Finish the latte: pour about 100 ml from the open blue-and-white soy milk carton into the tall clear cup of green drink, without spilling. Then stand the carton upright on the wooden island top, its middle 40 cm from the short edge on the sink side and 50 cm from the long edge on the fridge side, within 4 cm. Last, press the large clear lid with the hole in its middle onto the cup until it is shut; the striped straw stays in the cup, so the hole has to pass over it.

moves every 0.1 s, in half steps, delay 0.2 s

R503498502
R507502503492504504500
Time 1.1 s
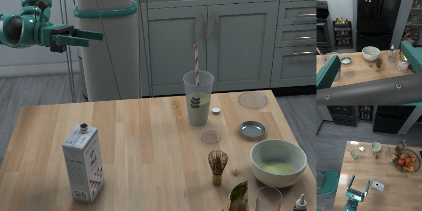C534 R452638533597507478482469407110e382660595

R512506504480512509500
R517510508469518513500
R518514507459522519500
R516514505454524522500
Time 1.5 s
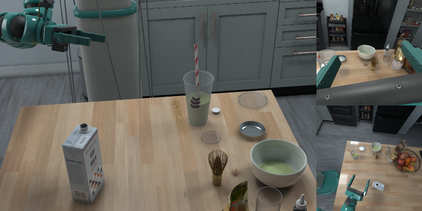C534 R454639533596509472478459412110e384662596

R514514501454524525500
R510512500458524528500
R505512497459524529500
R502512494461524533500
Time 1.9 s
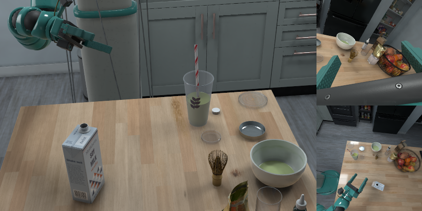C534 R456642533587512452474429435110e389668605

R497508490463524534500
R496512489466522537500
R494508488466522539500e493492515
R492506488469522542500
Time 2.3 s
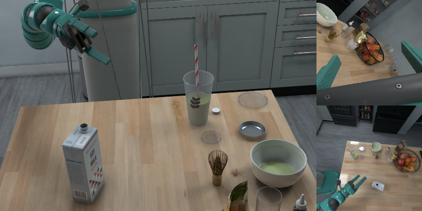C534 R455645531573516434485409462110e391670612

R488508486471522543500
R487510482474522546500
R487512482477522548500
R485514480480522548500
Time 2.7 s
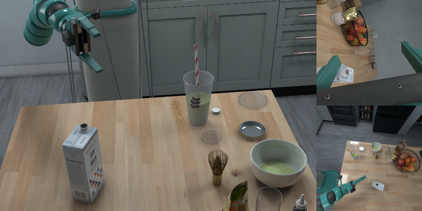C534 R453647528556520419512402484110e390668615

R485516480483520550500
R485516480486520550500
R486516479489520552500e527476496
R487520477493520553500e536476493
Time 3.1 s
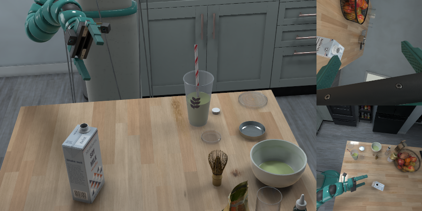C534 R450650523535524409545411494110e394665615

R489522478496520553500
R493526479499520553500
R495528478500520554500e575498496
R499534479505518555500
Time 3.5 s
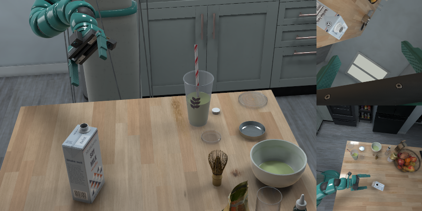C534 R447655517512527405575434491110e401661614

R503540480510518554500
R506544479514520552500e610500501
R512546482516518551500
R518544487516514544500e613494503
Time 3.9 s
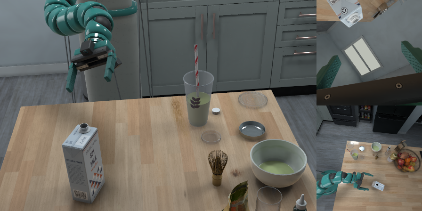C534 R446662512488531406592468478110e417660613

R516534492512512533500
R513524500509506520500
hold
R503502502
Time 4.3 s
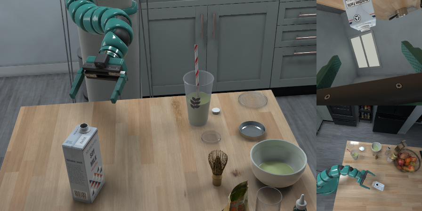C534 R449670508470533410595498468110e440659614

hold
hold
R502504504
R500516503e504516498
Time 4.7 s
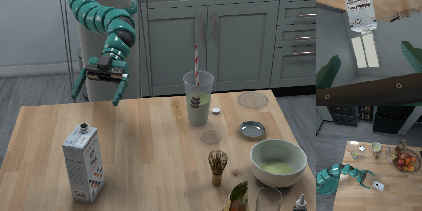C534 R449671508469534411595500468110e443658614

R500532503e504532498
R502544501e504544498
R502552501e503550500
R500556503e503552500
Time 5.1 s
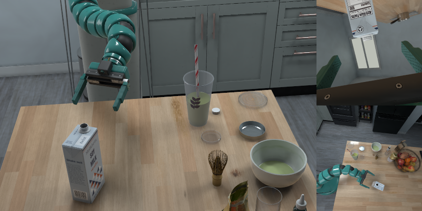C534 R449676508470534411595500468110e443662614

R500548503e501548498
R500540503e501544498
R500538503e501542498
R500534503e502540497
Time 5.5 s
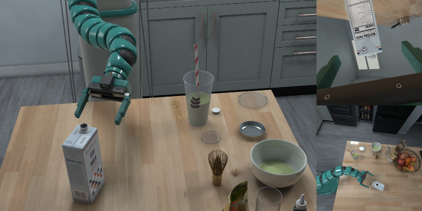C534 R449687508469534411595500468110e443673614

R500520503e502526497
Re504506498
hold
hold
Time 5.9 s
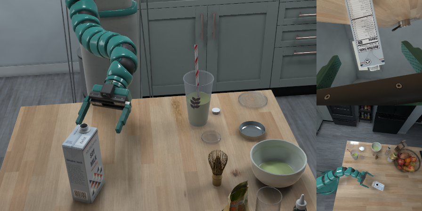C534 R449693508469534411595500468110e443681614

hold
hold
R492508481500502500500
R483518461
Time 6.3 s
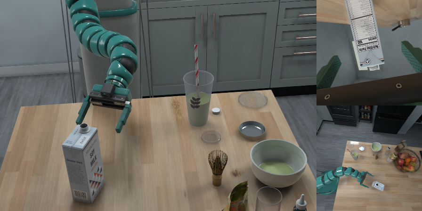C534 R449693508470534411595500468110e443680614

R477528448
R474534443
R473538440
R475534439
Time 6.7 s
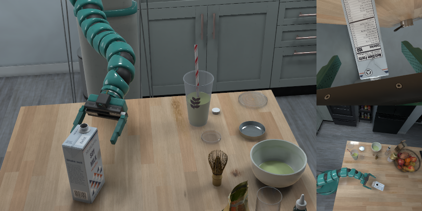C534 R445698499468534411594500466110e447677610

R479524450501500498500
R486516463
R495506481500498500500
hold
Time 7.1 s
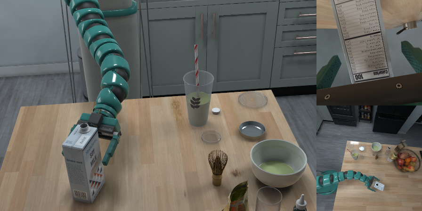C534 R441705487468534412594500466110e446674598

hold
R499498504500500500460
R498498503500500500460
R499498502500500500460
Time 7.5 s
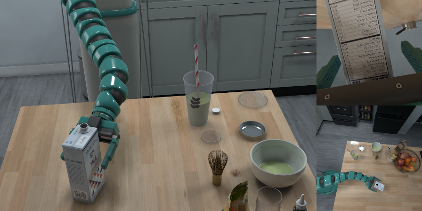C534 R440705485468534411594500466110e445673595

R500498503
R500498503500500500460
R499498504500500500460
R499498504500500500460
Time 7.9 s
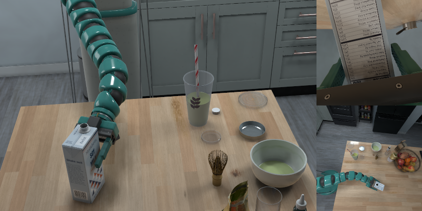C534 R440705485468534411594500466070e445673595

R499500504500500500490
R499496504500500500490
R499480504500500500490
R500460503e510468503
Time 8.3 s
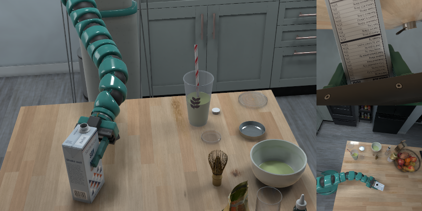C534 R440705485469534411594500467057e445673595

R505450504e516458502
R502458507e512470502
R502472504
hold
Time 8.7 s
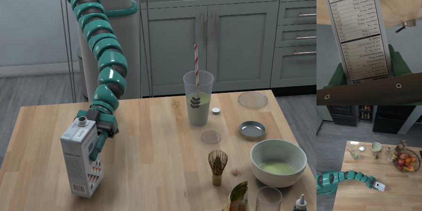C534 R440699485469535412594500467057e446668596

hold
hold
hold
hold
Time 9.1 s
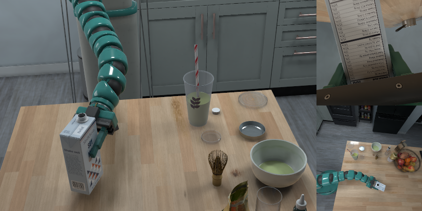C534 R440697485468534412594500466057e447666596

R501494506
R502492507
hold
hold
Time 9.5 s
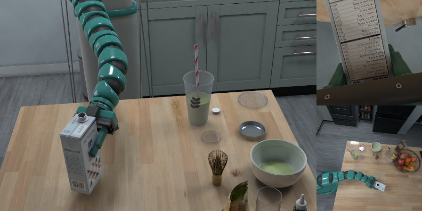C534 R440697485469534411594500467057e447666596

hold
hold
R499494504e494512498
Re490522497
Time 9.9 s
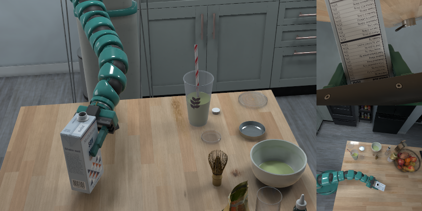C534 R440696486469534412594500467057e448666597

hold
R502500504499498502500e490524497
R518492512499490504500e488530511
R539486521498478509500e488532528
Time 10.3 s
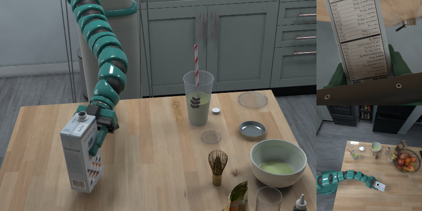C534 R440696486468534412594500466057e446668597

R557476531496470512500e486532537
R561476536496468515500e478536534
R567472535496466515500
R566476532496464515500
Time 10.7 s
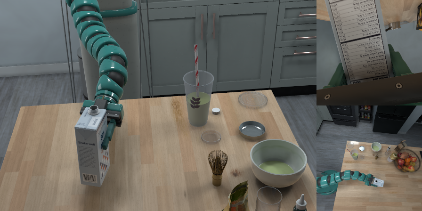C534 R449693490482532407598506483057e443675602

R563478533496464515500
R563478533494464513500
R565478534493464515500
R565476534495464516500
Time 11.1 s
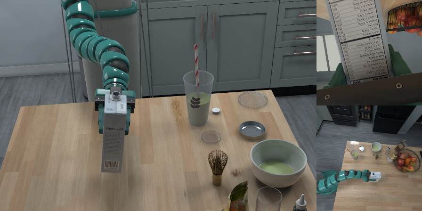C534 R464689498503530405598516509057e437682607

R562478534496466515500
R564478536493466515500
R564480536490466515500
R562482534490466515500
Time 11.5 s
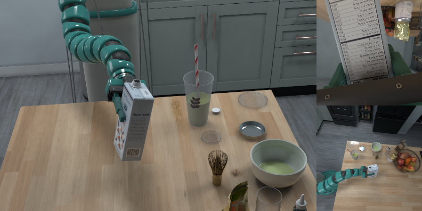C534 R478685506525529408590527533057e432684609

R562482534490466515500
R559482535489468517500
R558484536488468516500
R558486536485468516500
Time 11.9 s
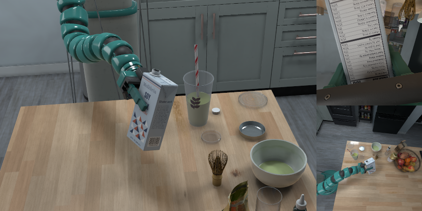C534 R491681513544527414576540552057e431685610

R557486535483468515500
R555488534482470516500
R553488532480472515500
R554490535479472514500
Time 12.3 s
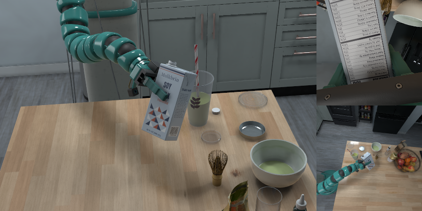C534 R504679520561524424557554562057e432685610

R552492534478472515500
R551492533478472515500
R549492534478470515500
R549490534478472515500
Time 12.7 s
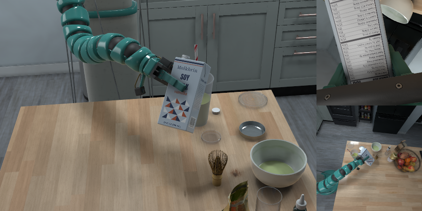C534 R515678527573521435537569563057e435686610

R545490531480476512500
R536490526483480509500
R520494516489488507500
hold
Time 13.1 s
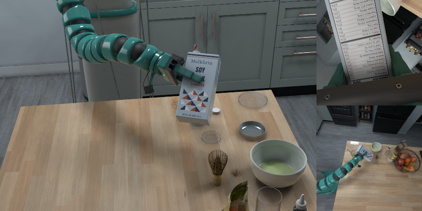C534 R525677534583520448518580558057e439685608

hold
hold
R500498503
hold
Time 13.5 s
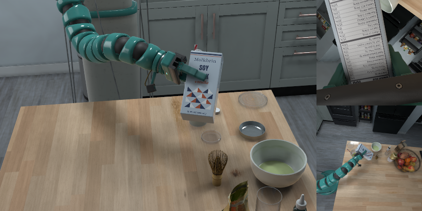C534 R527677535584520450514582556057e440684608

R500500503
R499500502
hold
R499496502496500499500
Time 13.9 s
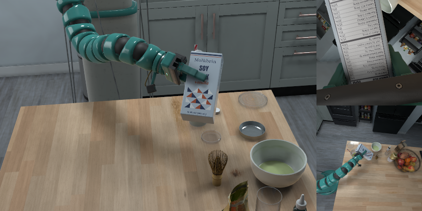C534 R527677535584520450514582556057e440684608

hold
hold
R499500507488500503500
R498504509475500506500
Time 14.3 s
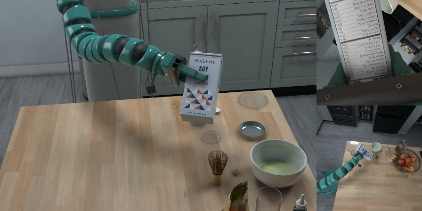C534 R527677535584520450514582555057e440685608

R498500503471500508500
R498494496471500508500
R499494494472500506500
R498498496472500506500
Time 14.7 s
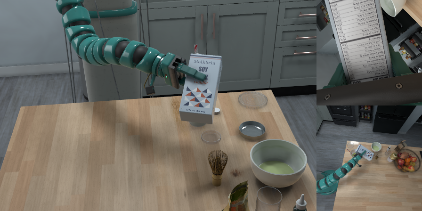C534 R526678535583515447510590542057e440688610

R497500498471500508500
R497504500471500508500
R500506503471500508500
R500504503472500506500
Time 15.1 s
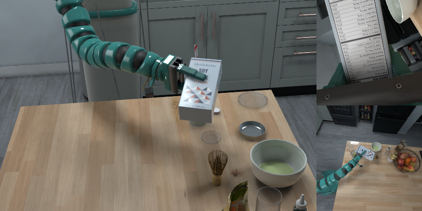C534 R526679534583508445505597522057e440690611

R499500502479500504500
R500496503488500503500
R500492503490500503500
R500492503490500503500
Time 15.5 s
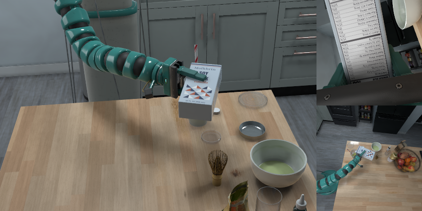C534 R526680533583502444502600506057e440693613

R500492503492500501500
R499490504492500501500
hold
hold
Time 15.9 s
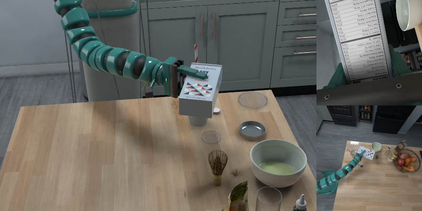C534 R526679534583500444500600500057e440694613

hold
hold
hold
hold
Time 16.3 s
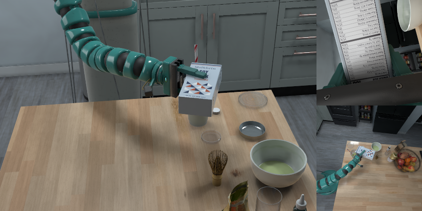C534 R526679534583499444500600498057e440694613

hold
hold
hold
hold
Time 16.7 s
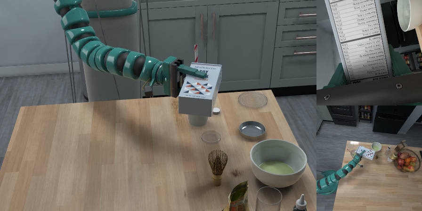C534 R526679534583499444500600498057e440694613

hold
hold
hold
R500494503
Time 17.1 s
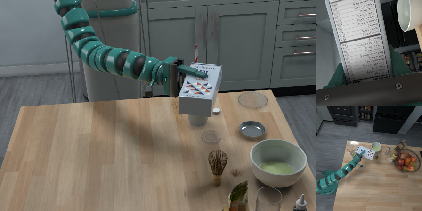C534 R526679534583499444500600498057e440694613

hold
hold
hold
hold
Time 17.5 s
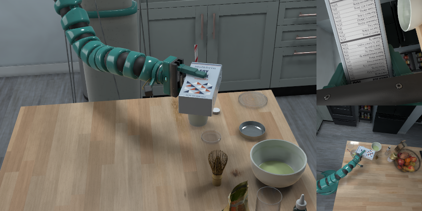C534 R526678534583499444500600498057e440694613

hold
hold
hold
hold
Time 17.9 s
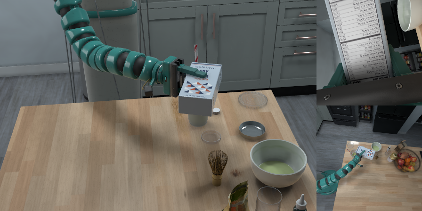C534 R526678534583499444500600498057e440694613

hold
hold
hold
hold
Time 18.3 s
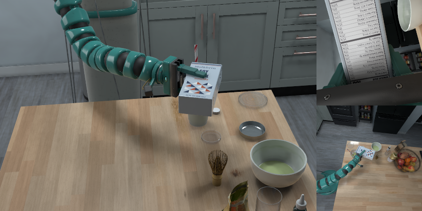C534 R526678534583499444500600498057e440694613

hold
hold
hold
hold
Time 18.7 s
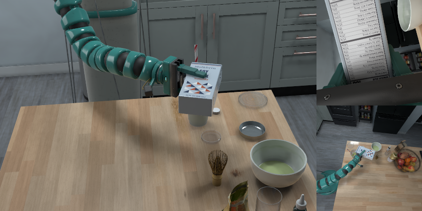C534 R526678534583499444500600498057e440694613

hold
hold
hold
hold
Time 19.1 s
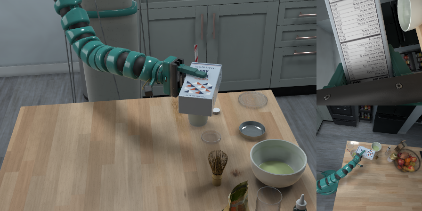C534 R526678534583499444500600498057e440694613

hold
hold
hold
hold
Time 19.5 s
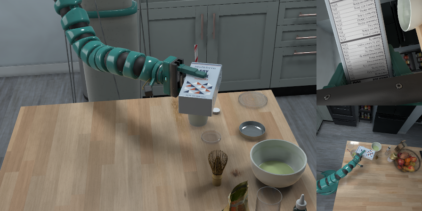C534 R526678534583499444500600498057e440694613

hold
hold
hold
hold
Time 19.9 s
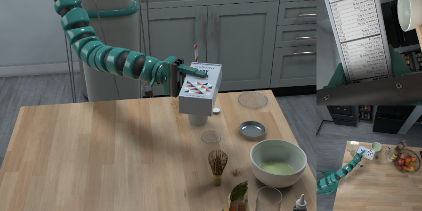C534 R526678534583499444500600498057e440694613

hold
hold
hold
hold
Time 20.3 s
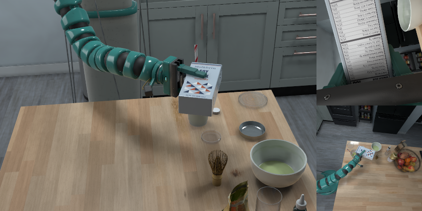C534 R526678534583499444500600498057e440694613

hold
hold
hold
R500494503497500500500
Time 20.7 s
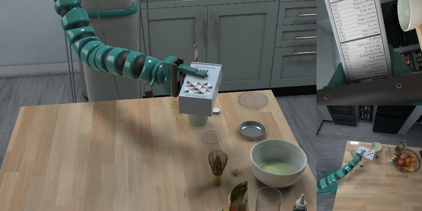C534 R526678534583499444500600498057e440694613

R500492503494500501500
R500492503494500501500
hold
hold
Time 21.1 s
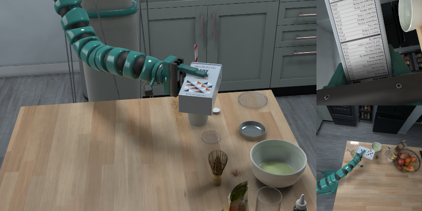C534 R526678534583499444499600496057e440694613

hold
hold
hold
hold
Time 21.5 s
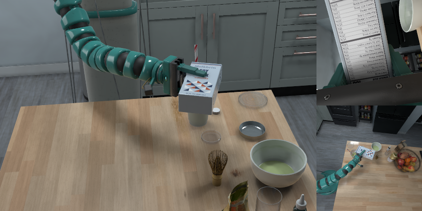C534 R526678534583498444499600496057e440694613

hold
hold
hold
hold
